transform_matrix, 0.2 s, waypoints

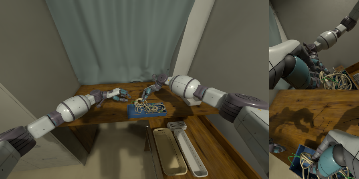R 758 -69 217, -68 52 -52, 72 37 -58, 0, tips 22 46 154, 27 64 155, 9 56 79. L 741 61 254, 9 -81 -59, -11 58 -81, 9, tips 21 -37 153, 24 -79 155, 8 -54 93. Base. Head 0 36. Camera 173 0 751, 81 0 -58, 0 -100 0
right matrix: 0.111 0.725 -0.680 0.758 0.774 0.367 0.517 -0.069 0.624 -0.583 -0.520 0.217; gripper: 0.000; thumb: 0.022 0.046 0.154; index: 0.027 0.064 0.155; middle: 0.009 0.056 0.079
left matrix: -0.990 -0.106 0.095 0.741 -0.139 0.576 -0.805 0.061 0.031 -0.810 -0.585 0.254; gripper: 0.009; thumb: 0.021 -0.037 0.153; index: 0.024 -0.079 0.155; middle: 0.008 -0.054 0.093
base: 0.000 0.000 0.000
head: 0.002 0.621

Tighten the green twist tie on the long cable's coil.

right matrix: 0.111 0.725 -0.680 0.758 0.773 0.368 0.517 -0.070 0.625 -0.583 -0.519 0.217; thumb: 0.023 0.062 0.148; index: 0.028 0.049 0.149
left matrix: -0.971 0.222 0.085 0.742 0.063 0.586 -0.808 0.060 -0.229 -0.779 -0.583 0.255; thumb: 0.022 -0.037 0.153; index: 0.023 -0.079 0.155; middle: 0.009 -0.054 0.093
